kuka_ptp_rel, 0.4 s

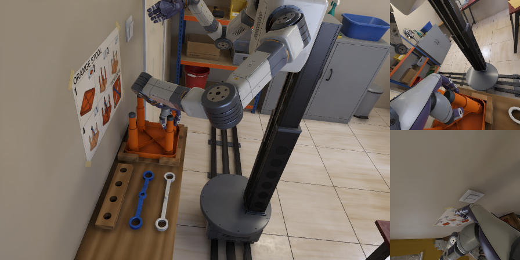R joints 26 32 -12 124 -105 56 -82, 507 -67 544, -3 99 14, 90 8 -43, 96, tips 15 -12 123, 21 106 124, 4 106 125, -13 107 122, -28 104 102. L joints 54 49 -75 91 103 -83 -102, 427 222 180, 0 1 -100, 72 69 1, 32, tips 15 -23 124, 23 -70 126, 7 -70 125, -10 -42 57, -22 -41 52. Torso joints 887. Base. Camera 347 1073 839, -2 -78 -62, -99 -5 10

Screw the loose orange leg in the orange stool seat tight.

R: PTP_REL {A1 -0.17, A2 -0.02, A3 0.00, A4 -0.26, A5 0.16, A6 -0.14, A7 -0.40}
L: PTP_REL {A1 -7.67, A2 12.18, A3 2.16, A4 13.49, A5 -7.15, A6 30.73, A7 39.64}
L: GRIP(35.0)
L: SET_index({index_x -0.5, index_y 1.1, index_z 0.0})
L: SET_ring({ring_x 0.1, ring_y 2.2, ring_z 5.3})
L: SET_little({little_x -0.7, little_y -0.1, little_z 3.1})
SET_torso({t1 1.3})
